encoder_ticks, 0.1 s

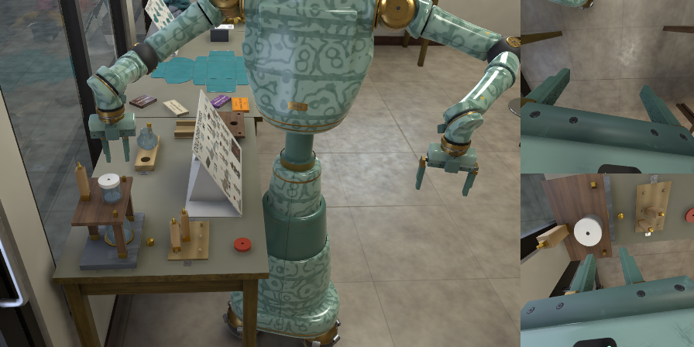R joints 35 49 -23 85 100 -128 35, 453 -439 330, 1 -1 -100, -38 93 -1, 37. L joints 25 77 -46 112 98 -90 58, 331 421 292, 0 0 -100, 0 100 0, 110. Torso joints 571. Base. Camera 1439 136 1051, -80 -15 -58, -20 98 3
2445,2605,1783,3014,3182,588,2444,37,2336,2928,1528,3319,3162,1020,2711,110,571,0,0,2048

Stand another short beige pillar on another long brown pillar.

2418,2565,1753,3046,3139,622,2470,37,2336,2928,1527,3318,3162,1020,2710,110,571,0,0,2048
